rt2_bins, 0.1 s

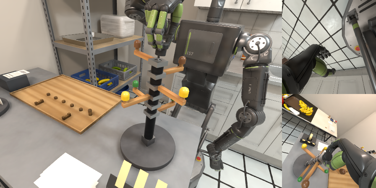R 533 21 1251, 3 1 -100, 100 -8 3, 30, tips 14 23 124, 23 67 125, 6 69 124, -10 43 56, -22 42 51. L 42 283 461, -87 4 -50, -47 -39 79, 50, tips 15 -14 125, 21 -79 126, 4 -80 125, -12 -80 122, -28 -82 109. Base. Camera 885 217 1327, -70 -50 -51, -62 78 7

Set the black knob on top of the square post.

0 129 128 128 128 128 145 170 128 125 128 128 130 128 128 130 128 128 128 128 128 128 128 128 128 128 128 128 128 123 128 128 128 128 128 128 128 128 128 128 128 128 128 128 128 128 128 128
